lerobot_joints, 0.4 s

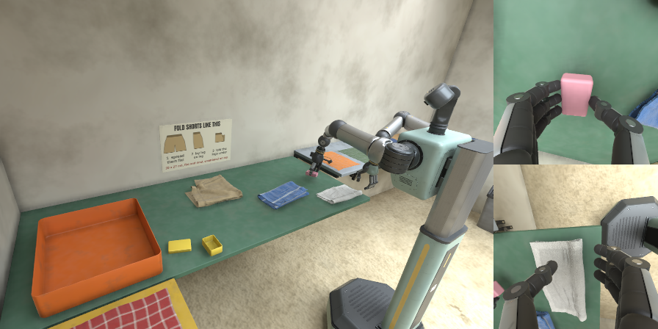R joints 97 27 -107 136 -79 -15 18, 375 -109 93, 18 0 -98, -98 1 -18, 57, tips 0 -38 145, 23 37 147, 0 37 147, -23 36 147. L joints 96 -4 -121 53 -66 14 86, 674 25 66, 15 6 -99, -44 90 -1, 41, tips 0 29 145, 23 -30 147, 0 -30 147, -23 -29 147. Torso joints 725. Base. Camera -435 1313 830, 76 -51 -42, -53 -85 7
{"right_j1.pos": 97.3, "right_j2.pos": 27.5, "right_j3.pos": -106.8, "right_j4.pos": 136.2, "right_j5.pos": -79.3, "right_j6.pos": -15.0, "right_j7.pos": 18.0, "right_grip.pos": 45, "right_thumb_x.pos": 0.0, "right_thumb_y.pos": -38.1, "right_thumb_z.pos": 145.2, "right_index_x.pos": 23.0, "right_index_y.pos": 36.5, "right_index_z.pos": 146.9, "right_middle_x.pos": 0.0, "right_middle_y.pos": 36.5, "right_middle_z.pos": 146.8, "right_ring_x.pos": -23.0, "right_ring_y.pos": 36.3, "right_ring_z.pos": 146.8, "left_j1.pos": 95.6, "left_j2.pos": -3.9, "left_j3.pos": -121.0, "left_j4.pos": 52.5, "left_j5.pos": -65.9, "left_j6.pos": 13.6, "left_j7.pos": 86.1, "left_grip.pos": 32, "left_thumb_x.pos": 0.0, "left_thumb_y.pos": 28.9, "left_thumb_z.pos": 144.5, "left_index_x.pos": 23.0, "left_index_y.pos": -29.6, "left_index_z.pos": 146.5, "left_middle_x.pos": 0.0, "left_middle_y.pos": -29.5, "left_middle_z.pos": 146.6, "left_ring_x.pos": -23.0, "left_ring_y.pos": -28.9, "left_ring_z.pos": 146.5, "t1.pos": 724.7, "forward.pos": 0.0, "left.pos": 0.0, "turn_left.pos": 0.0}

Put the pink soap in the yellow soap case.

{"right_j1.pos": 97.3, "right_j2.pos": 27.4, "right_j3.pos": -106.8, "right_j4.pos": 136.1, "right_j5.pos": -79.3, "right_j6.pos": -15.0, "right_j7.pos": 18.0, "right_grip.pos": 46, "right_thumb_x.pos": 0.0, "right_thumb_y.pos": -37.7, "right_thumb_z.pos": 145.2, "right_index_x.pos": 23.0, "right_index_y.pos": 36.4, "right_index_z.pos": 146.9, "right_middle_x.pos": 0.0, "right_middle_y.pos": 37.4, "right_middle_z.pos": 146.8, "right_ring_x.pos": -23.0, "right_ring_y.pos": 36.7, "right_ring_z.pos": 146.8, "left_j1.pos": 99.8, "left_j2.pos": 5.3, "left_j3.pos": -118.3, "left_j4.pos": 68.8, "left_j5.pos": -66.5, "left_j6.pos": 9.5, "left_j7.pos": 85.6, "left_grip.pos": 21, "left_thumb_x.pos": 0.0, "left_thumb_y.pos": 14.2, "left_thumb_z.pos": 139.7, "left_index_x.pos": 23.0, "left_index_y.pos": -20.9, "left_index_z.pos": 144.1, "left_middle_x.pos": 0.0, "left_middle_y.pos": -19.6, "left_middle_z.pos": 144.6, "left_ring_x.pos": -23.0, "left_ring_y.pos": -19.6, "left_ring_z.pos": 144.6, "t1.pos": 724.8, "forward.pos": 0.1, "left.pos": 0.1, "turn_left.pos": 0.0}
